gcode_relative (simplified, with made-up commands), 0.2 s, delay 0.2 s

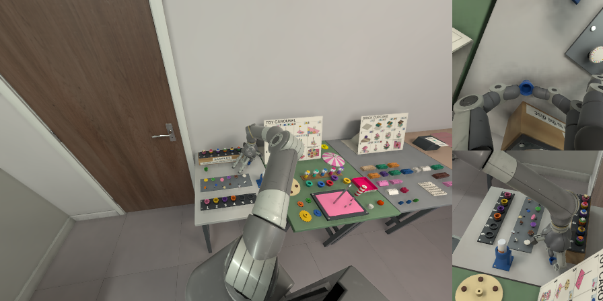R 584 -455 22, 0 0 -100, -11 99 0, 21, tips 0 -25 158, 30 120 161, 0 19 160, -30 121 160. Camera 11 111 826, 64 -41 -66, -54 -84 0

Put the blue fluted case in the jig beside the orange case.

G91 G1 X-13.3 Y14.5 Z20.6 A0.0 B0.0 C0.0 S5.3
M100 (index) 0.0 -0.6 0.9
M100 (ring) 0.0 -0.8 1.0
